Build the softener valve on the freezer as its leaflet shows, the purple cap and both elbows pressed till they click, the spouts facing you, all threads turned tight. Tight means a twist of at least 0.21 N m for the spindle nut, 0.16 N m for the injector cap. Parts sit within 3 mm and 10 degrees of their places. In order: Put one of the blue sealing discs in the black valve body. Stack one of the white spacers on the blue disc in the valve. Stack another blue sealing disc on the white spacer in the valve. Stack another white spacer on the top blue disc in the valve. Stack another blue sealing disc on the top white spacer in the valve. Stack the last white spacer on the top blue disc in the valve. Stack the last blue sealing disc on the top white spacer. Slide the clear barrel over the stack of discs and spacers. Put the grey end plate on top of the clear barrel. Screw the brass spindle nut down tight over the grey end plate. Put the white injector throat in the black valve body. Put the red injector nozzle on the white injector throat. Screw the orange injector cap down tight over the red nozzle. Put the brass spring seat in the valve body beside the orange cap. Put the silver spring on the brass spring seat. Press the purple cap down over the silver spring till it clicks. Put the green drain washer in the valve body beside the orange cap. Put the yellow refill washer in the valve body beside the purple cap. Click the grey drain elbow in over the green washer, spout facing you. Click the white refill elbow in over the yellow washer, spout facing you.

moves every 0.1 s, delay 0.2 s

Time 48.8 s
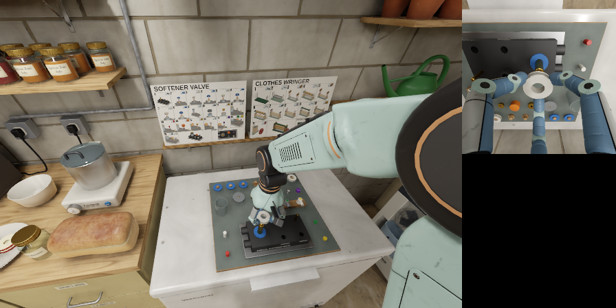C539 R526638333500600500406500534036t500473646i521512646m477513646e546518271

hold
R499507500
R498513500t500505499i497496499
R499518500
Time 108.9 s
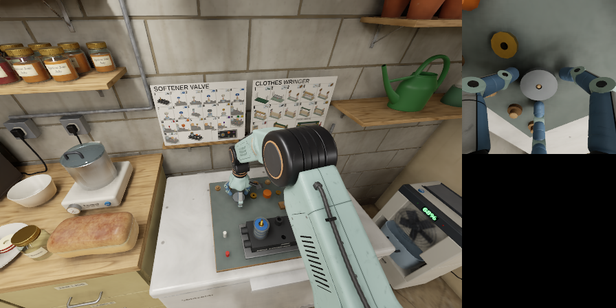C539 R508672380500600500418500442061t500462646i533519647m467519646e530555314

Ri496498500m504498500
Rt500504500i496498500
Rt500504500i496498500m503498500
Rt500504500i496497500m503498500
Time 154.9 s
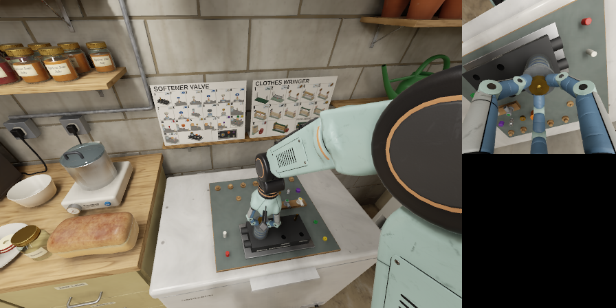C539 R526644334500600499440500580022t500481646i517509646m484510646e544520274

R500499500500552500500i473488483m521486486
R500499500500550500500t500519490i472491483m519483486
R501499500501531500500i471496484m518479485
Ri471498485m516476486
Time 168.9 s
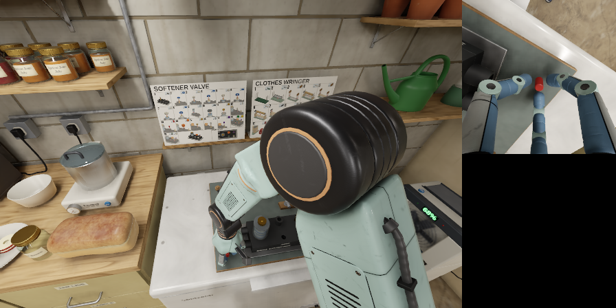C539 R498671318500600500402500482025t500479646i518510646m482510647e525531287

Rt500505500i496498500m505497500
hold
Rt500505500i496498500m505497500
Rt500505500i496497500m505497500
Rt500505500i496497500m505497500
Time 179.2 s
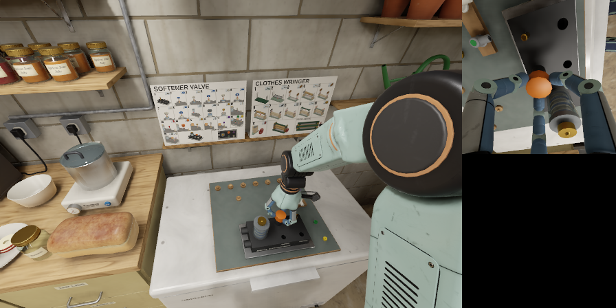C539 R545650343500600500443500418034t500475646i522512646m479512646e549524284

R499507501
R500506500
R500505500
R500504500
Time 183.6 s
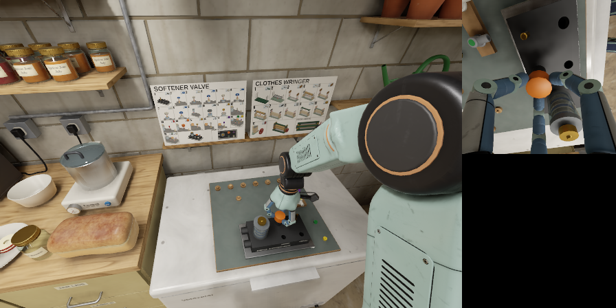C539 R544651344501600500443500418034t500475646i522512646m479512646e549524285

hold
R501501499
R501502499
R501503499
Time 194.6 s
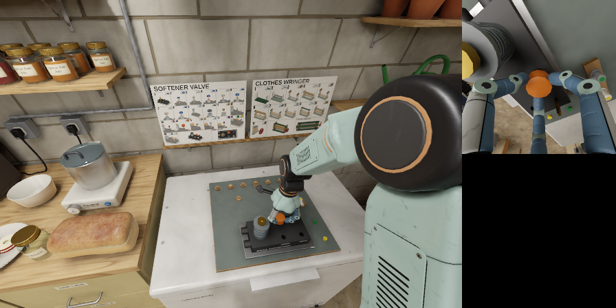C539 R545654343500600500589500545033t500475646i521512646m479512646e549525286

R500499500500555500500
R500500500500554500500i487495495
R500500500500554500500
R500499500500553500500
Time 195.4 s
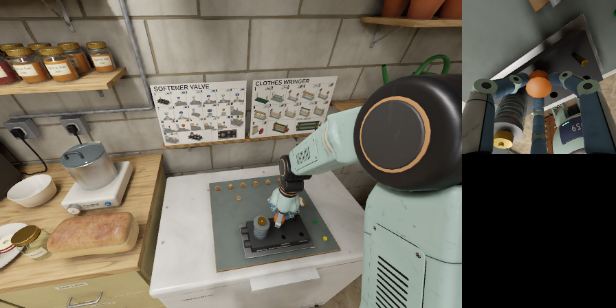C539 R545654343500600500547500412033t500475646i521512646m479512646e549525286

hold
hold
hold
R500499500t500504499i494497498m506496498
R500498500t500501500i499500500m501500500
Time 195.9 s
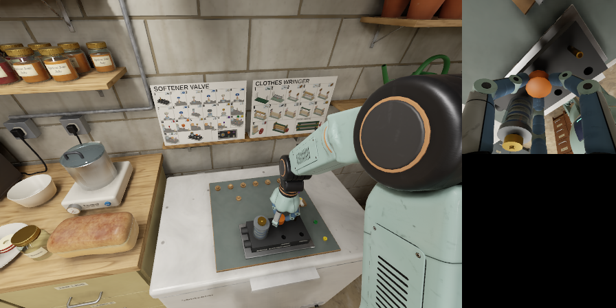C539 R545654343500600500543500410033t500475646i521512646m479512646e549525286

R500497500t500498500i502501500m498501500
R500495500500499500500t500496500i503502500m497502500
R500493500500492500500i503502499m497501499
R500492500500483500500t500498500
R500495500500469500500t500499500i503501500m498501500
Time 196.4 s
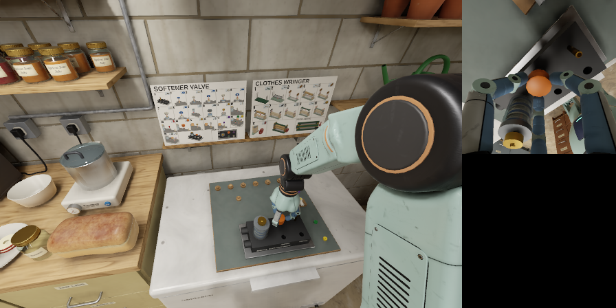C539 R545652343500600500545500411039t500472646i523513647m476513647e549525285

R500498500500456500500
R500500500500451500500t500499500m499501500
R500500500500450500500
R500500500500449500500m500501500
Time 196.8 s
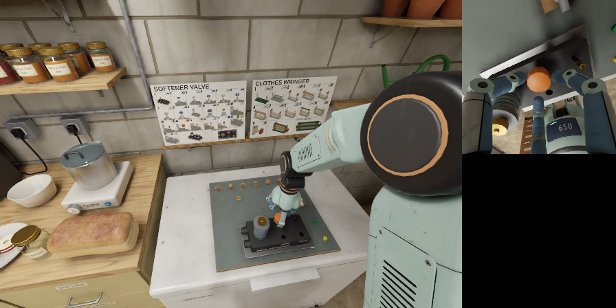C539 R545651343500600500583500445043t500470646i526515646m474514647e549524284

R500500500500448500500
R500500500500448500500
R500500500500449500500
R500500500500449500500
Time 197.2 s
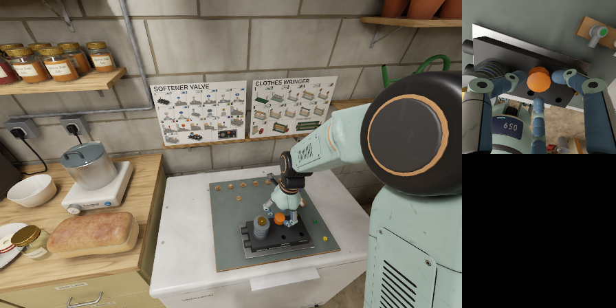C539 R545651343500600500599500517044t500470646i526515647m474515646e549524284

R500500500500449500500
R500500500500449500500
R500500500500450500500
R500500500500448500500
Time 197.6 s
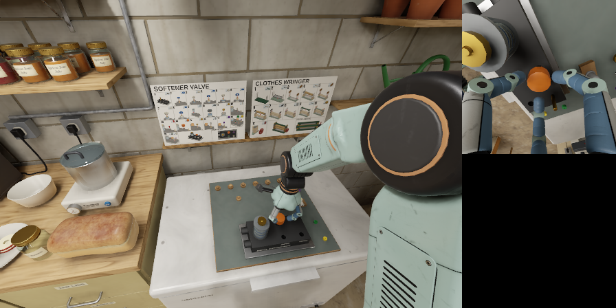C539 R545651343500600500560500580044t500470646i526515647m474515646e549524284

R500500500500448499500
R500500500500449499500
R500500500500449500500
R500500500499449500500
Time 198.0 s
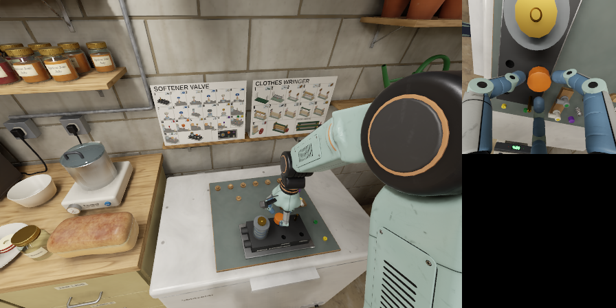C539 R545651343500600500487500599044t500470646i526515647m474515646e549524284

R500500500500449500500
R500500500500449500500
R500500500500449500500
R500500500500449500500
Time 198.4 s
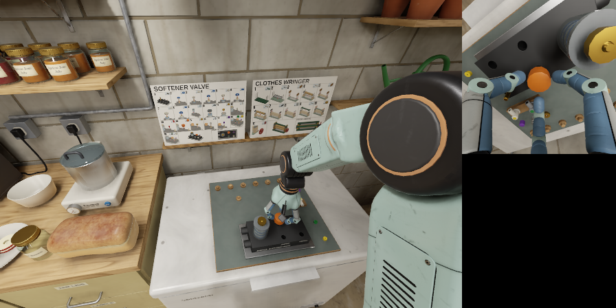C539 R545651343500600500422500563044t500470646i526515647m474515646e549524284

R500500500500449500500
R500500500500449500500
R500500500500450500500
R500500500500449500500
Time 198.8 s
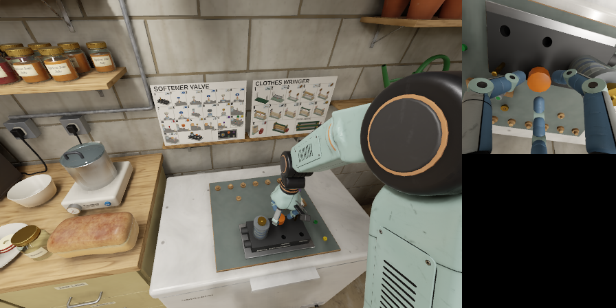C539 R545651343500600499400500492044t500470646i526515647m474515646e549524284

R500501500500451500500
R500506500500462500500
R500511500500476500500
R500509500500488500500
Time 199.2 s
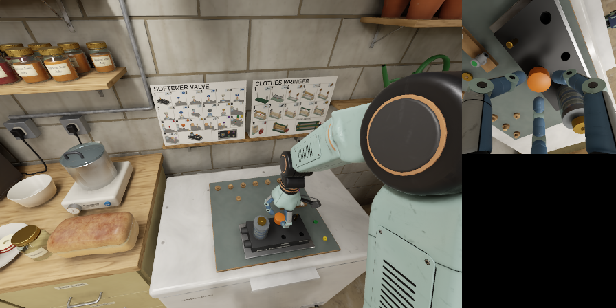C539 R545651343500600499431499428044t500470646i526515647m474515646e549525285

hold
hold
hold
Rt500505500i496498500m504498500
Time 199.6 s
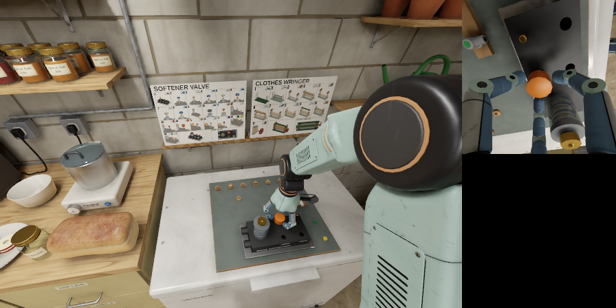C539 R545654343500600499443499418044t500470646i526515647m474515646e549526287

hold
Rt500505500i495498500m504498500
Rt500505500i496498500m504497500
Rt500499500i496498500m504497500
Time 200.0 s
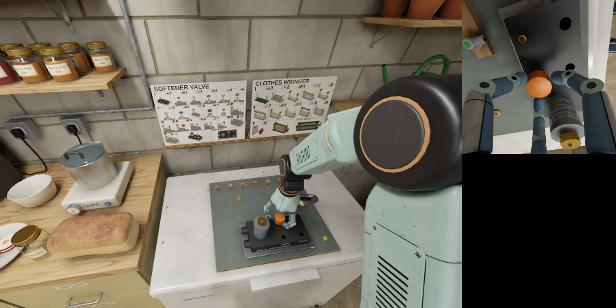C539 R545654343500600499443499418037t500474646i523513647m477514647e549525286

Rt500502499i496498499m503498499
Rt500507497i492495496m508496496
Rt500511496i488493494m512493494
R500500500500512500500
R500500500500533500500
R500500500500548499500
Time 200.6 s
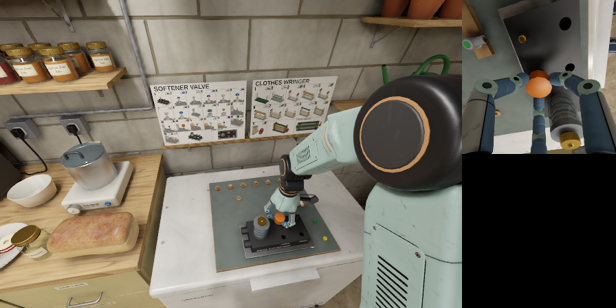C539 R545654343500600499437499422033t500476646i521511646m479513646e549525287

R500500500500554499500
R500500500500554500500
R500499500500555500500
R500499500500555500500
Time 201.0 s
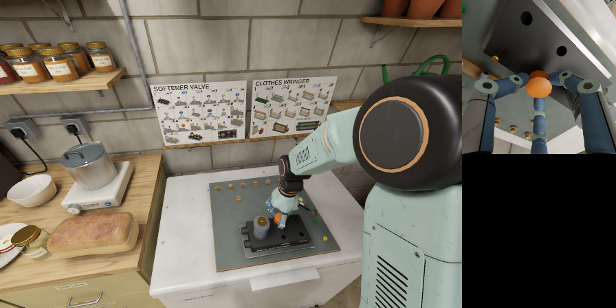C539 R545654343500600499401500486033t500476646i521511646m479513646e549526287

R500500500500554500500
R500500500500553500500
R500500500500554500500
R500500500500555500500
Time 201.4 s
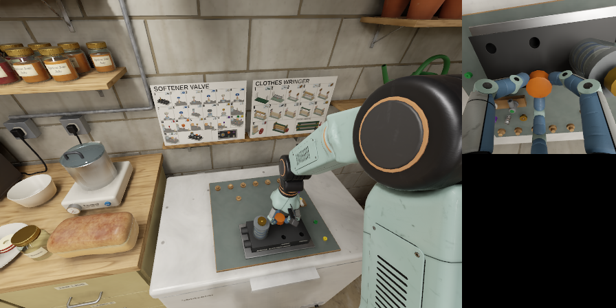C539 R545654343500600499421501561033t500476646i521511646m479513646e549526287

R500499500500555500500i487495495m510492495
R500499500500555500500
R500500500500554500500
R500500500500554500500
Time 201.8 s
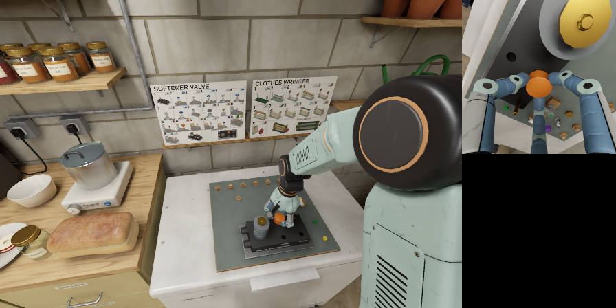C539 R545654343500600499490501599033t500476646i521512646m479512646e549526287

R501499500500555500500
R501500500500554500500
R500500500500554500500
R500499499500554500500
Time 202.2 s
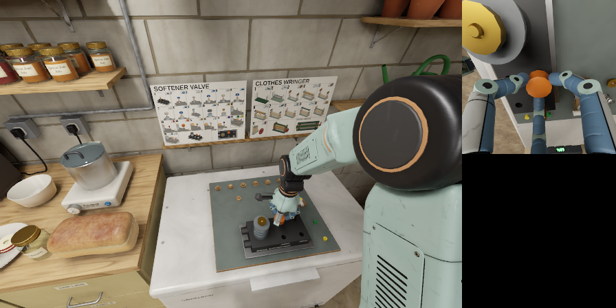C539 R545654343500600499565501576033t500476646i521512646m479512646e549526287

R500499499500555500500
R500500500500554499500
R500500500500554499500
R500499499500553500500
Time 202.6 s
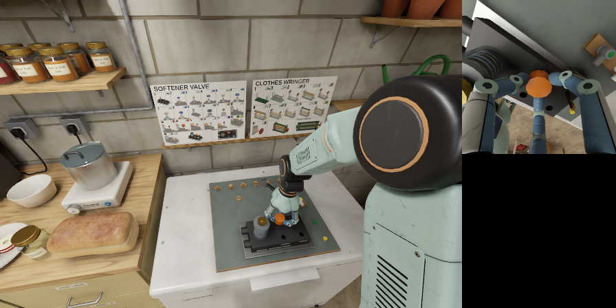C539 R545654343500600499600500505033t500476646i521512646m479512646e549526287

R500500499500554500500
R500500500500555500500
R500499500500554500500
R500499500500541500500
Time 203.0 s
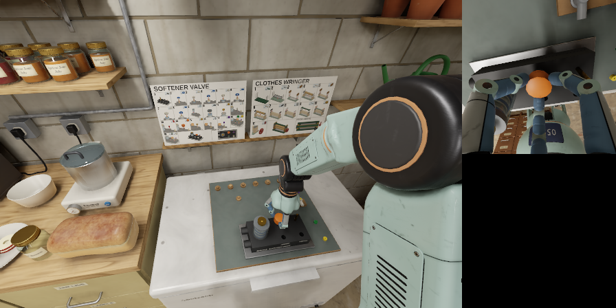C539 R545654343500600499573499432033t500476646i521512646m479512646e549526287

R500500500500521500500
hold
hold
R500499500t500507497i491496496m508494496
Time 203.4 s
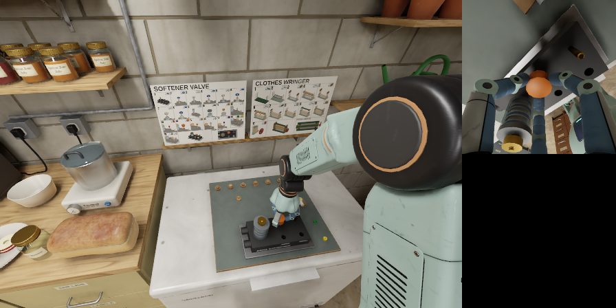C539 R545654343500600499543499410032t500476646i521512646m479512646e549526287

R500498500t500502499i497499499m503498499
R500496500t500499500i501501500m499501500
R500495500500499500500t500497500i503502500m497501500
R500493499500493500500t500496500i503502500m496502500
R500492499500483500500
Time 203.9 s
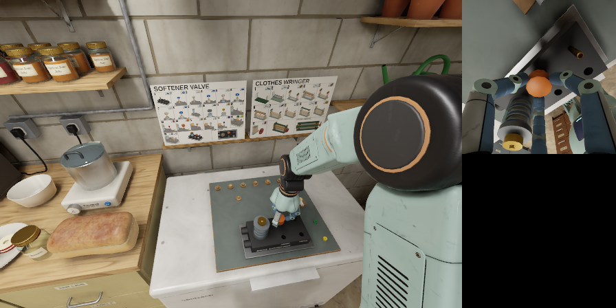C539 R545653343500600499544499410037t500474646i523513647m477514646e549525286

R500495500500469500500t500498500i503501500
R500498501500455500500t500499500i502501500
R500500500500450500500t500499500
R500500500500449500500
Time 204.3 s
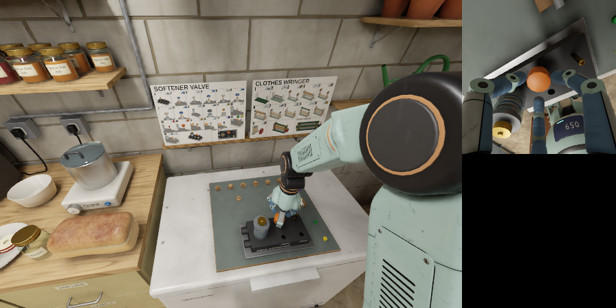C539 R545651343500600499578500437044t500471646i526514647m474515647e549524285

R500500500500449500500
R500500500500448500500
R500500500500449500500
R500500500500448500500
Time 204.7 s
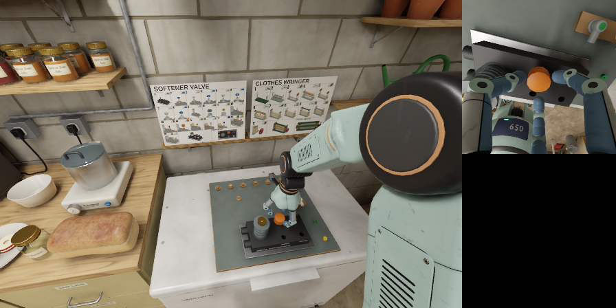C539 R545651343500600499600500508044t500470646i527515647m474515647e549524285

R500500500500449500500
R500500500500449500500
R500500500500449500500
R500500500500449500500
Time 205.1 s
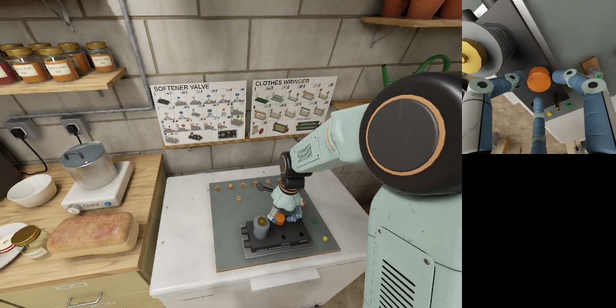C539 R545651343500600500566500575044t500470646i527515647m474515647e549524284

R500500500500449500500
R500500500500449500500
R500500500500448500500
R500500500500448500500
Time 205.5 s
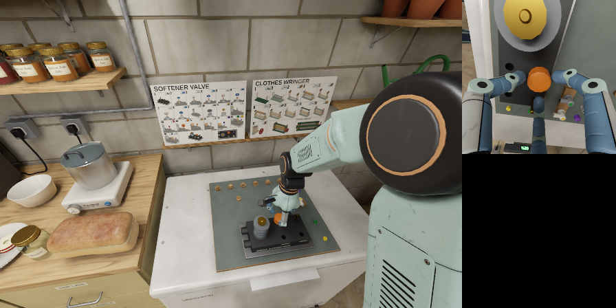C539 R545651343500600500496500600044t500470646i527515647m474515647e549524284

R500500500500449500500
R500500500500448500500
R500500500500448500500
R500500500500448500500
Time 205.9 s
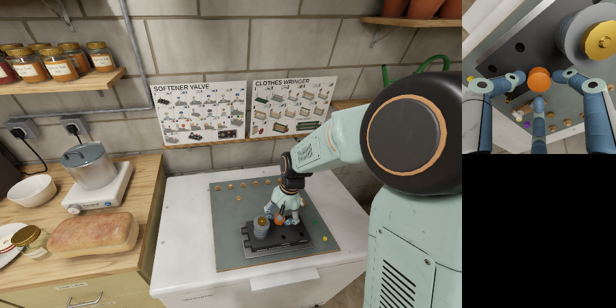C539 R545651343500600500427500569044t500470646i527515647m474515647e549524284

R500500500500449499500
R500501500500452499500
R500506500500462500500
R500511500500475500500
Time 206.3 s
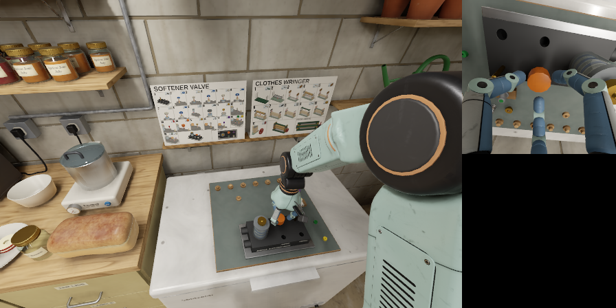C539 R545651343500600500400500501044t500470646i526515647m474515647e549524284

R500509501500488500500
hold
R500500500
hold
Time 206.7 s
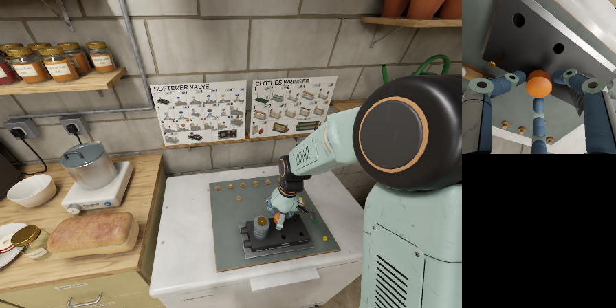C539 R545654343500600499403500477044t500470646i526515647m474515647e549526287

Rt500505500i495498500m504498500
hold
Rt500505500i495498500m504498500
R500499499t500505500i495497500m504498500
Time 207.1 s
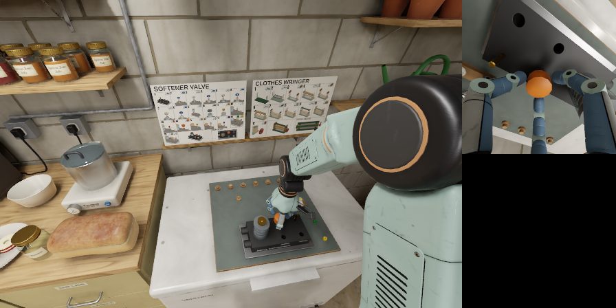C539 R545654343500600500403500478038t500473646i523514647m476514647e549526287

Rt500499500i499499500m504498500
R500500500t500503499i496497498m504498498
Rt500509496i489493494m511493494
Rt500515494i482490491m518490491
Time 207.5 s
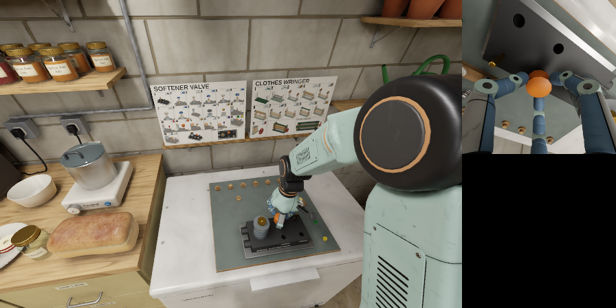C539 R545654343500600500403500478035t500474647i522513647m478513647e549525286

R501499500500504500500t500516493i481489490m519489490
R500499500500522500500
R500499500500541500500
R500499500500550500500t500514494
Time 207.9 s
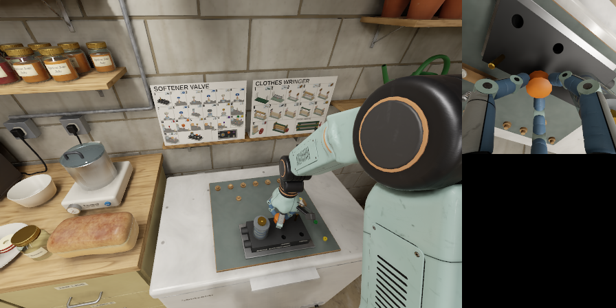C539 R545655343500600499400500491031t500476646i521511646m479513646e549526287

R500499500500553500500i481490491m517488491
R500499500500553500500
R500499500500553500500
R500499500500553500500
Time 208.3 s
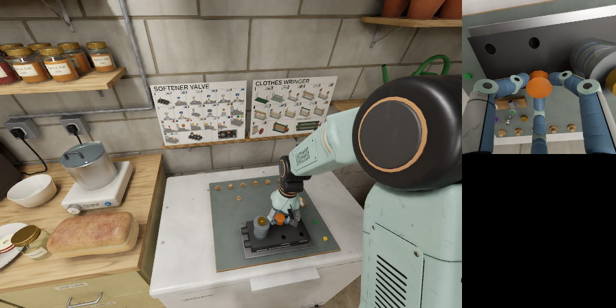C539 R545655343500600499422500563031t500476646i521511646m480512646e549526287

R501499500500553500500
R501499499500552500500
R500499499500552500500
R500499500500553500500
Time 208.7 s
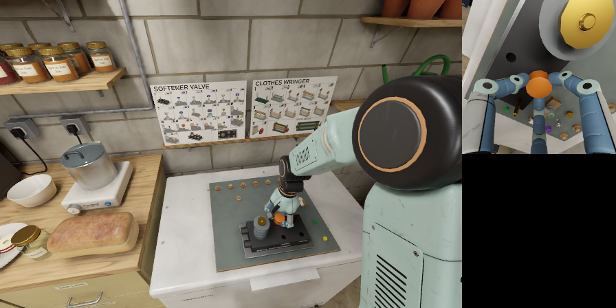C539 R545655343500600499489501599031t500476646i521511646m479512646e549526287

R501499499500552500500
R501499499500553500500i481491490
R500499499500553500500
R500499499500553500500
